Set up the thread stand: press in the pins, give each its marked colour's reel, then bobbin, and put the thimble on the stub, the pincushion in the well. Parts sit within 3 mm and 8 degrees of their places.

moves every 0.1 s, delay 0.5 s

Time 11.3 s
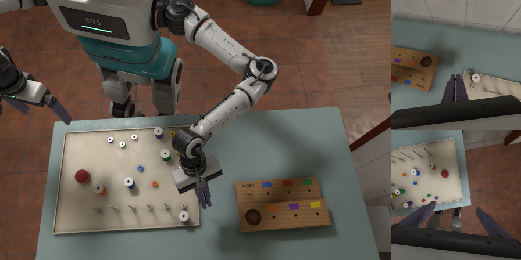C567 R390700344500600500403500525128e331650387 L514729282520589459410500456005e549679369

L551496497500496500500
L551496496500497499500
L552496497500496499500
L552496497500496499500
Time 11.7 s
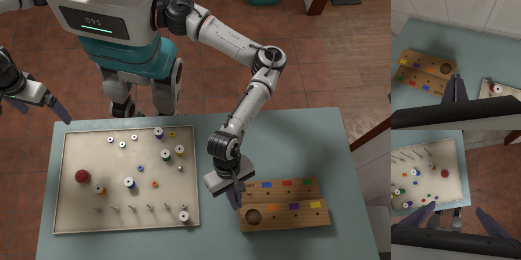C567 R390700343500600500403500525128e331650387 L537727281522589460413500451005e554677376

L552496496499496499500
L551497496499496500500
L551498496500496500500
L548500496500497499500
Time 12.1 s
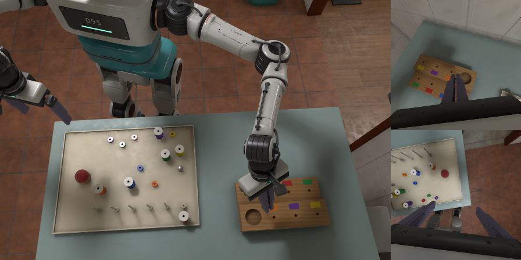C567 R390700344500600500403500525128e331650387 L560725279524589462416500446005e556677378

Re500500500 L542502496499497498500e488494483
L529505498
L515507499499499499500
L505506499
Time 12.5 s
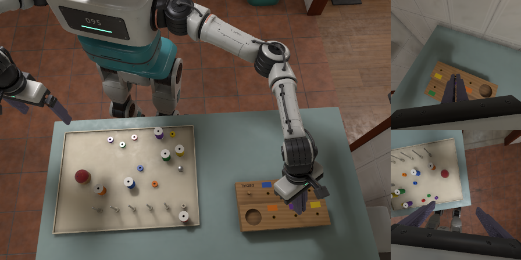C567 R390700344500600500403500525128e331650387 L585724278526590464419499441005e553677375

hold
hold
hold
hold
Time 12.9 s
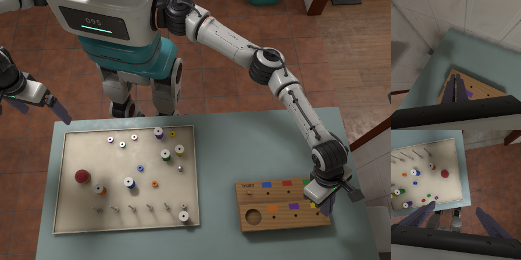C567 R390700343500600500403500525128e331650387 L598726277528589464421500439005e550676370

L500503499501500501500
L499506499
L499506498
L500506499
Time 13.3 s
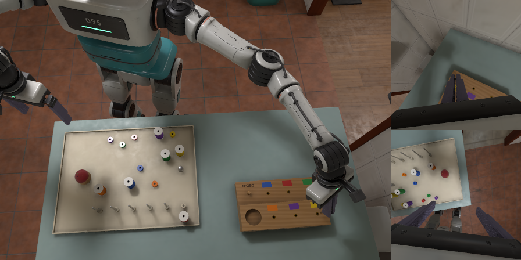C567 R390700344500600500403500525128e331650387 L599727277528589464421500439005e550676369

L499508500
L500509500
L500508500
L500507500
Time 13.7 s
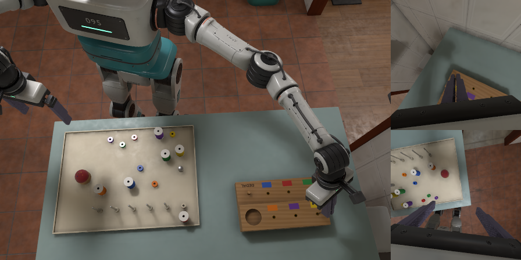C567 R390700343500600500403500525128e331650387 L599729276527589465421500439005e548676368

hold
hold
hold
L500505500
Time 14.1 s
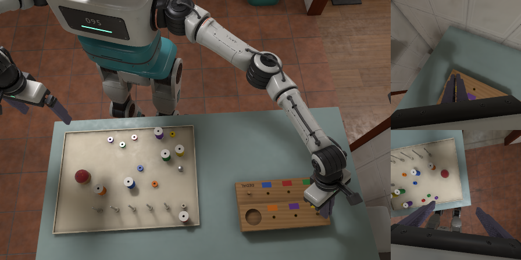C567 R390700343500600500403500525128e331650387 L599732276527589465421500439005e549677368

L500509500
L500511500
L500512500
L500513500
L500515500
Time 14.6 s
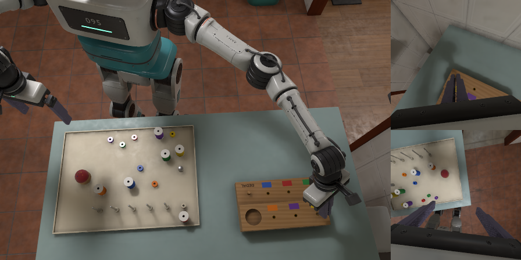C567 R390700344500600500403500525128e331650387 L598733276527589465421500439005e549678368

L500516500
hold
L500511499
L500506499
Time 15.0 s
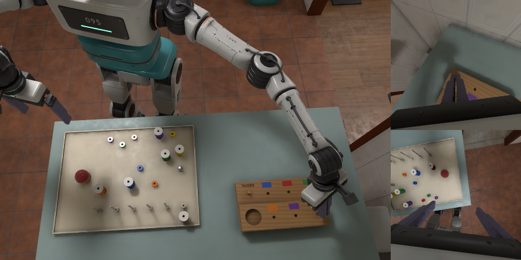C567 R389700344500600500403500525128e331650387 L598735277528589464421500438005e549679369

L500501500
L500498500501500501500
L500497500
hold
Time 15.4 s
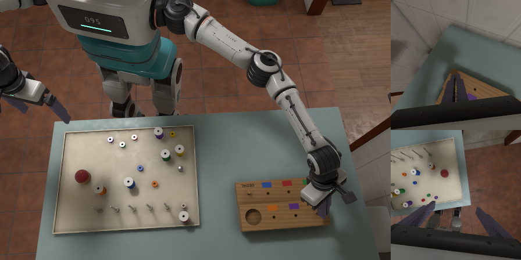C567 R389700344500600500403500525128e331650387 L598735277528589463421500438005e550679370

hold
L500499501
hold
hold
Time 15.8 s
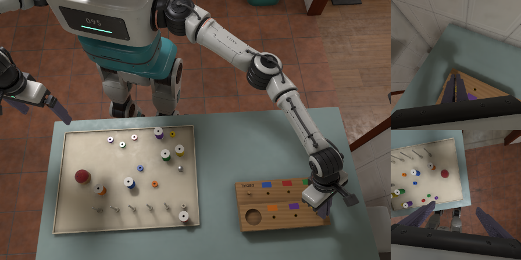C567 R390700343500600500403500525128e331650387 L598735276527590465421500438005e549679368

hold
L500500500
hold
hold
hold
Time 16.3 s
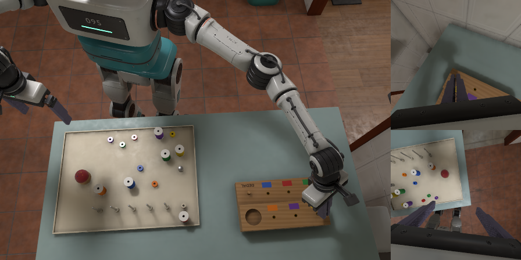C567 R390700343500600500403500525128e331650387 L598735276527590465421500439005e549679369

L500500500500500500515
hold
hold
hold
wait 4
